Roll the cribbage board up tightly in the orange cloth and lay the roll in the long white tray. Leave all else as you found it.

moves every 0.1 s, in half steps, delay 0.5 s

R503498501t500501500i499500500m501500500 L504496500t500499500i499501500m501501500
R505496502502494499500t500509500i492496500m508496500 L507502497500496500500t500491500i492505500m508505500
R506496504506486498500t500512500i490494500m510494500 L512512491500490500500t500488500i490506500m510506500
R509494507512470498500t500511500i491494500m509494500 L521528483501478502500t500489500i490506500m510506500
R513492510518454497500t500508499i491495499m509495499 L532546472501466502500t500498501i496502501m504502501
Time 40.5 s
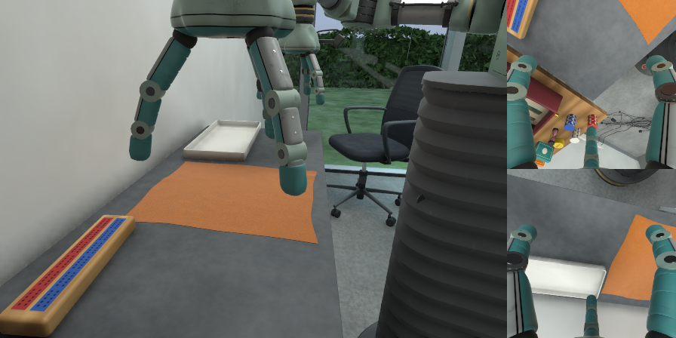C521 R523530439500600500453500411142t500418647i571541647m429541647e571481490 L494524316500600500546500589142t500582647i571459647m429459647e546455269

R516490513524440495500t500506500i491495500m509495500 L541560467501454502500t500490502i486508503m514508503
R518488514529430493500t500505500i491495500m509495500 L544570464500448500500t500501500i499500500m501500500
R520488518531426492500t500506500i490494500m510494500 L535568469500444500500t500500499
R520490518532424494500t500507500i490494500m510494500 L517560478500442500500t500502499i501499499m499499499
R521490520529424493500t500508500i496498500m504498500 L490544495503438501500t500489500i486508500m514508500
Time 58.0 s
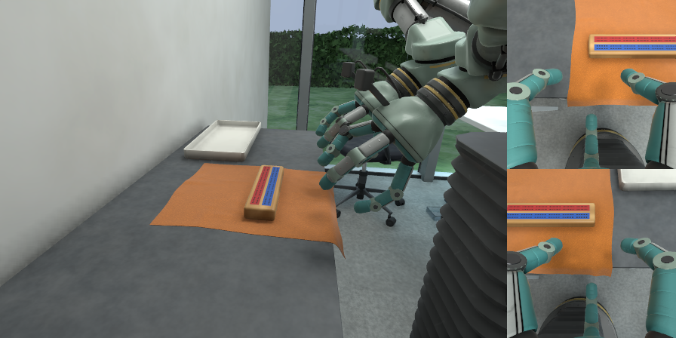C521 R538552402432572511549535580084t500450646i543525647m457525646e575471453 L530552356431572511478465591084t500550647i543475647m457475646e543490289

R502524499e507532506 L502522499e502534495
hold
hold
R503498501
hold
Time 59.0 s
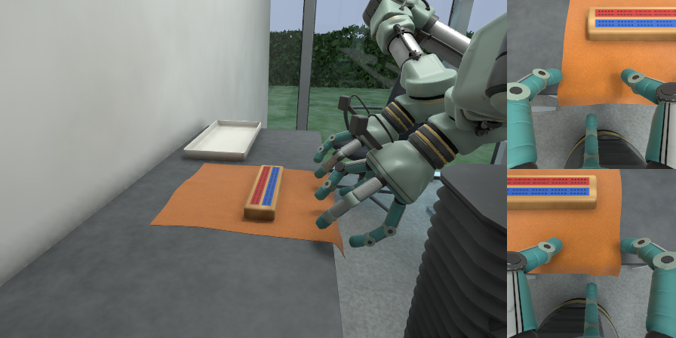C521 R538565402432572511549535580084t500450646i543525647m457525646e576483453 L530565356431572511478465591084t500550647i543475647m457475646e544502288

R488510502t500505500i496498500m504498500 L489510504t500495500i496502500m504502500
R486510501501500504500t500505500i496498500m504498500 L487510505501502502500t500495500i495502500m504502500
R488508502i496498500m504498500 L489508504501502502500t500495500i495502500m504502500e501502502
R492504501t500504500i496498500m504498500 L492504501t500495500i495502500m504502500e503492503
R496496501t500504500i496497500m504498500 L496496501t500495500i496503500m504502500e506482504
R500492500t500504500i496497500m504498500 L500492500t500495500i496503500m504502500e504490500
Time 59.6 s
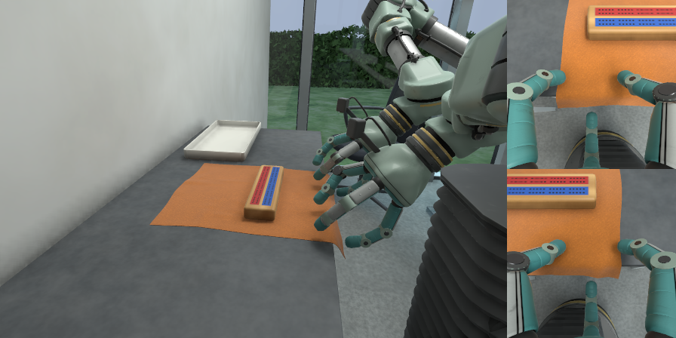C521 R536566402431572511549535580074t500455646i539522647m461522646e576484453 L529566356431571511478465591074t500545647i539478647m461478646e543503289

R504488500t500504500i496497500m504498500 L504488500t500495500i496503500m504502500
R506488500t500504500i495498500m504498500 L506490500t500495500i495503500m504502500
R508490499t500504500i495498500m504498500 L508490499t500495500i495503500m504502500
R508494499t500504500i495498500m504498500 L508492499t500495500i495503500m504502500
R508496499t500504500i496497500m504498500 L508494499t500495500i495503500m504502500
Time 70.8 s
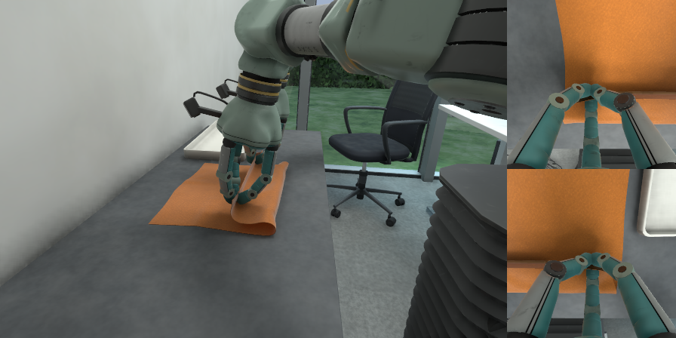C521 R499558408479598504562510578000t500494648i504503649m493506648e568492447 L492558362480598503466490593000t500505648i505496649m491494648e542502301

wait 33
R498496501t500525483i468482472m530481474 L498498501t500473482i468519472m530518476
R494496500t500515490i480488483m520486484 L493496503t500485489i479513482m521513484
R485496499t500499497i499499495m503496495 L485496506t500502496i498502494m505503495
R477496500t500489499i510506498m493502498 L479496506t500512500i509496498m495498499
R470494501t500489499i510507498m492503498 L471496509t500513499i510494498m494496499
R466494500t500490501i511508500m491504500 L468492510t500512500i511494500m493495501
R463490499501500502500t500496501i505504501m495502501 L466488513501500504500t500504500i505497501m496497501
R463486497500500504500t500500501i501501501m499501501 L465484516500500506500i501499501m499499501
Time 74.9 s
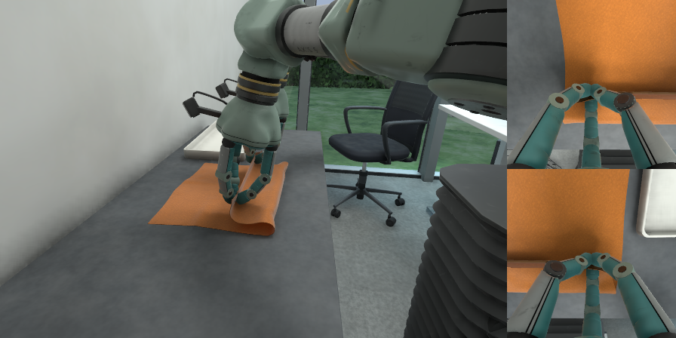C521 R498557408479598503562510578000t500493647i505502649m493506648e568492446 L491558363479598503466490593000t500505648i505497648m491494648e542502302

R463478497500500506500t500501500 L465480516500500506500t500498500
R466476496501500508500 L469476514500500506500
R473478497 L476476511500500506500
R482482498502500506500 L484482508
L493488505501500504500
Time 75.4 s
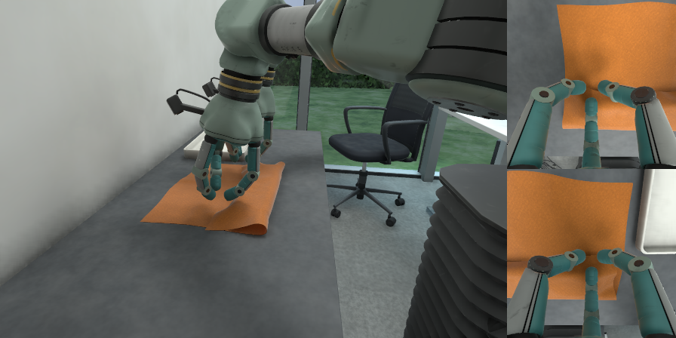C521 R490556408479598504562510578021t500482647i516510647m484509646e565495439 L484557365479598504466489593021t500519647i516491646m485491647e541502309

R498494501 L498494501
hold
hold
hold
R494502500501500502500t500492500i507504500m493504500 L494502500501500502500t500508500i507496500m493496500
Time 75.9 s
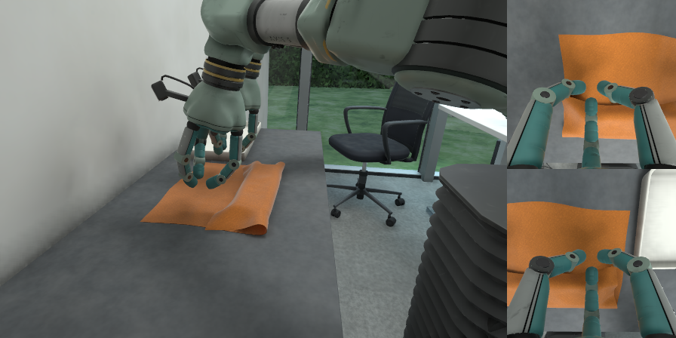C521 R484553407476597504562512578019t500483647i515509647m485509647e563495434 L477553368475597504466488593019t500517647i515491647m485491647e542502316

R486508503t500483500i514508500m486508500 L486508501t500517500i514492500m486492500
R478520504499500503500t500477500i521512500m479512500 L478520504499500503500t500523500i521488500m479488500
R476530505t500474500i524514500m476514500 L478530504t500526500i524486500m476486500
R490534502499500496500t500479500i520511500m480511500 L493534503499500496500t500521500i520488500m480489500
R512530498499500492500 L510530498499500492500
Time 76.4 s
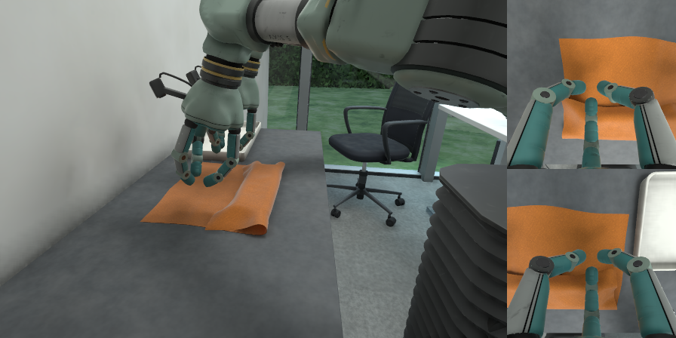C521 R483552407475597504562513578020t500482647i515509647m484509647e563495434 L476552368474597504466487593020t500518647i516491647m484491647e542502316

R536520493499500487500 L534520493499500487500
R550512491499500486500 L550512491497500486500
R559506492498500488500 L560506490497500486500
R563504491498500490500 L562504489498500490500
R563502491499500492500 L562502489499500492500m499499499
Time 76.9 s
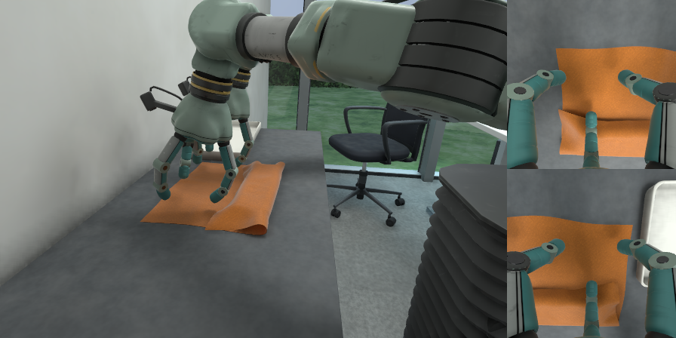C521 R479559408476597504562512578085t500449647i543525647m457525647e560501431 L473559369476597504466488593085t500551647i543475647m457475647e541506320

R563500491m499501500 L562500489
R563500491498500494500 L562500489500500496500
R563498491 L562500489500500496500m498499500
R558498490499500496500m498501500 L558498490
R552498491 L555498492499500496500
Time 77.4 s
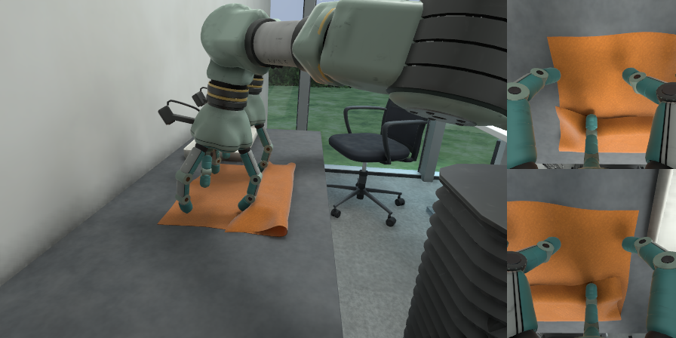C521 R491561406485599503562508578088t500448647i545526647m455526647e563498438 L485561367484599502465492593089t500553647i545473647m455474647e541505312

R546498491 L547498493
R540498493499500498500 L540498493
R532498494 L530498495
R520496497 L520496497
R508488499500500500500m500500499 L508488499
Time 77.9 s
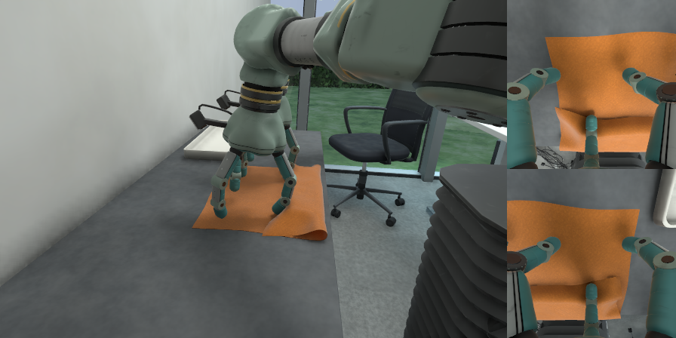C521 R504561404487599502563506578089t500447647i545526647m454527647e567494446 L498561365487599502465493593090t500553647i545473647m454473647e541503302

R501478502501500502500 L500478500501500502500
R498460501502500506500e510476492 L498460501502500506500m501500500
R504448499502500512500m500500501 L504448499502500512500
R526442494503500518500m500500501 L526442494503500518500
R550444491502500523500 L550446491502500523500e515476460
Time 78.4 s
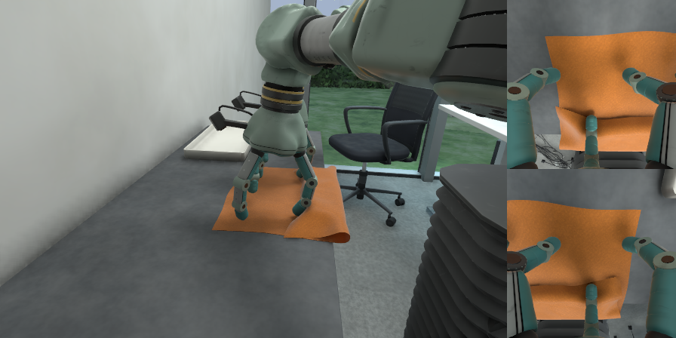C521 R510561403488599502563506578090t500447647i545526647m454527647e569492449 L503561364488599502465494593090t500553647i545473647m454473647e542502299

R577456487504500526500 L577456487504500526500e517478449
R596470487505500530500 L595470485505500528500
R603486484505500530500 L603486484505500530500
R602500482506500532500 L603500484506500532500
R590520484506500532500 L590520484507500534500
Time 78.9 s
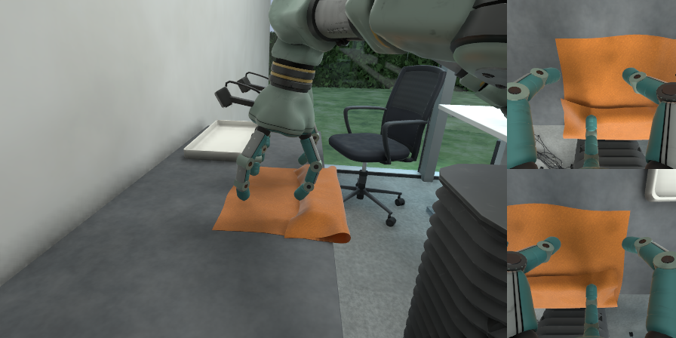C521 R513551402478598503562511578090t500447647i545526647m454527647e575484451 L506551363478597503466489593090t500553647i545473647m454473647e545496295

R575538488507500534500 L574538486507500534500
R551554493505500535500 L550554491505500535500
R528562495505500535500 L528562495505500535500
R506558498503500531500 L504556500505500530500
R487544501505500528500 L488544502504500526500
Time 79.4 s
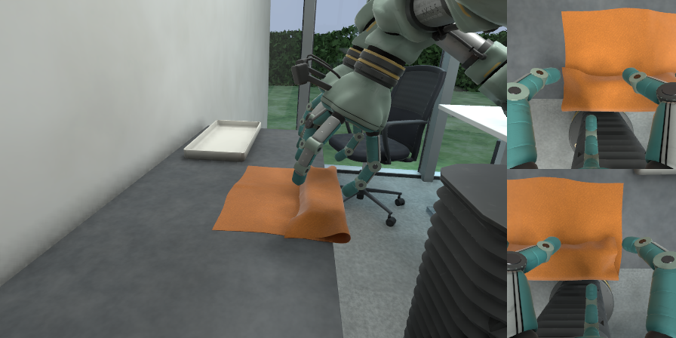C521 R533549399455589508558522579089t500447647i545526647m454527647e584476457 L527549360455589507470477593090t500553647i545473647m454473647e548492286

R474526504504500522500 L474526504503500520500
R465510505501500514500 L466512507501502514500
R468496506501500508500 L468496506501500508500
R474484504 L474484506
R484472504 L484472502501500502500
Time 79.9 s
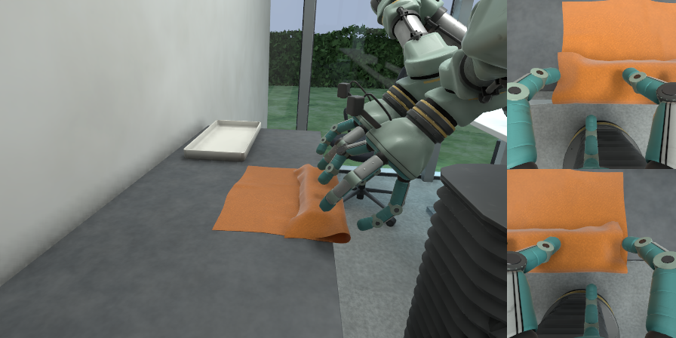C521 R538560399436576510551532580089t500447647i545526647m454527647e580477453 L532560359436576510476467591090t500553647i545473647m454473647e546494290

R492464501 L492464501
R494460500e521480509 L494460500
R492458501499500498500e521480509 L493458503499500498500
R486460503499500496500e520484514 L484460504500500496500
R478462504497500493500 L478462504500500494500
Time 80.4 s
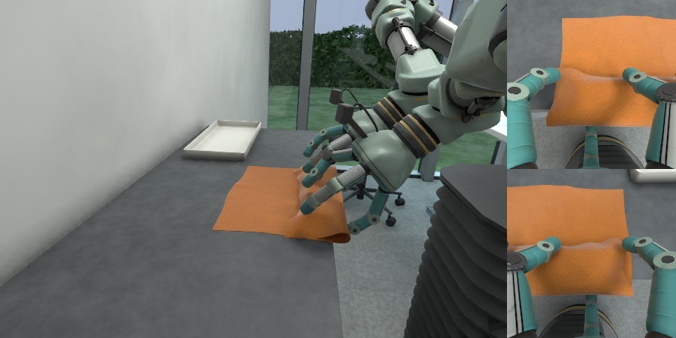C521 R531560400429570512548536580089t500447647i545526647m454527647e577479451 L524560360429570511479464591090t500553647i545473647m454473647e545496291

R472468505498500490500 L472468505498500490500m500501500
R465474505498500490500 L468474506498500490500
R462480506498500488500 L464480506498500488500
R460486507497500486500 L459486505499500486500
R458490508498500484500 L457490506498500484500
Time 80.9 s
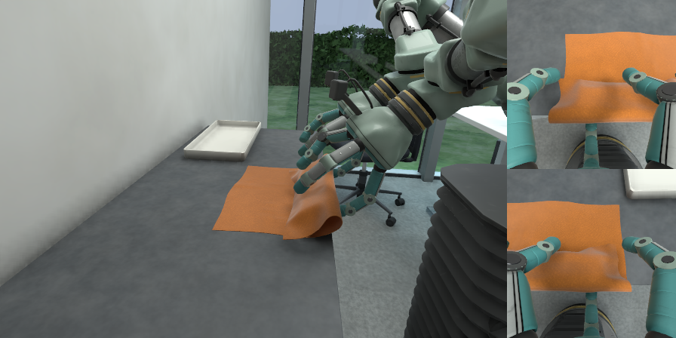C521 R528552400431571511549535580090t500447647i545526647m454527647e582475453 L521552361431571511479465591090t500553647i545473647m454473647e548492288

R458492508498500484500 L455492507498500484500
R455494507498500484500 L456494508498500484500
R455494507496500484500 L456494508498500484500
R456496508496500484500 L456496508498500484500
R458498508496500484500 L458498508498500484500
